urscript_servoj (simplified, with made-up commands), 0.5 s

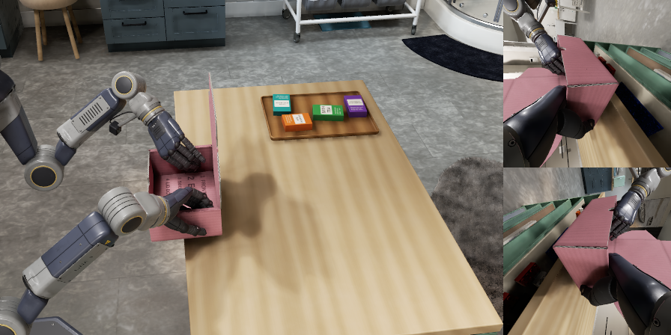R joints 40 32 -49 103 48 -69 -79, 557 -122 909, 70 -5 -71, 8 100 1, 5, tips 17 41 123, 20 61 125, 4 62 125, -13 63 122, -27 63 109. L joints -10 25 16 102 34 -88 -100, 552 108 910, 70 0 -71, 0 100 0, 4, tips 15 -38 124, 20 -57 125, 4 -58 125, -12 -58 121, -28 -88 110. Torso joints 533. Base. Camera 524 -1054 1783, 12 79 -61, 99 -14 1
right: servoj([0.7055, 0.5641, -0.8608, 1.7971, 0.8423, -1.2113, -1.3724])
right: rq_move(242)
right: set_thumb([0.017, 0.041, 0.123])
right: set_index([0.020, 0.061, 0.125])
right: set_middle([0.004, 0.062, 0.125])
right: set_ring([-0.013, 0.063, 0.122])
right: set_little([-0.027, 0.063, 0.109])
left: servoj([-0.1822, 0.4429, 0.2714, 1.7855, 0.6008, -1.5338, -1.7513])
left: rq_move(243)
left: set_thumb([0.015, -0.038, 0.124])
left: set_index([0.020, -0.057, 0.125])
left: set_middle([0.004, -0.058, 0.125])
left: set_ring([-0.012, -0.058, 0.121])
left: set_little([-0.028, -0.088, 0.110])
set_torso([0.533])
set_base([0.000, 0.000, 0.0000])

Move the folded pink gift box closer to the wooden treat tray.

right: servoj([0.6988, 0.5654, -0.8615, 1.7915, 0.8373, -1.2057, -1.3665])
right: rq_move(255)
right: set_thumb([0.018, 0.057, 0.116])
right: set_index([0.020, 0.054, 0.122])
right: set_middle([0.004, 0.057, 0.123])
right: set_ring([-0.012, 0.060, 0.121])
right: set_little([-0.027, 0.062, 0.109])
left: servoj([-0.1781, 0.4435, 0.2753, 1.7802, 0.6050, -1.5328, -1.7558])
left: rq_move(255)
left: set_thumb([0.017, -0.056, 0.116])
left: set_index([0.020, -0.046, 0.121])
left: set_middle([0.005, -0.051, 0.123])
left: set_ring([-0.012, -0.055, 0.120])
left: set_little([-0.027, -0.089, 0.110])
set_base([0.019, 0.047, -0.0624])
